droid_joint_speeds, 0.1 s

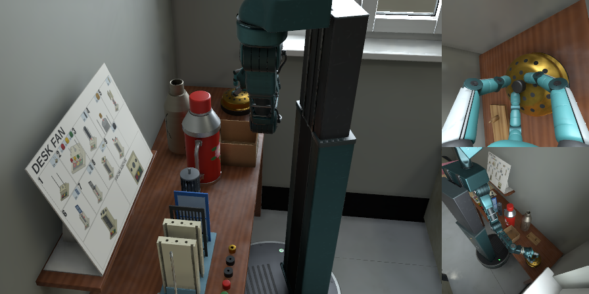R joints 109 19 76 76 -46 103, 38 -576 95, 29 -63 -72, -32 64 -69, 31, tips 0 -18 149, 23 13 152, -23 13 152. Torso joints 659. Base. Camera 353 1135 1094, -11 -79 -60, -99 16 -3

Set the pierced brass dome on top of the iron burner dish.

[0.00, 0.00, 0.01, -0.01, 0.00, 0.02, 0.73, 0.000, -0.011, 0.007, 0.000, 0.000, 0.000, 0.010, -0.008, 0.001, 0.000, 0.000, 0.000, 0.00]
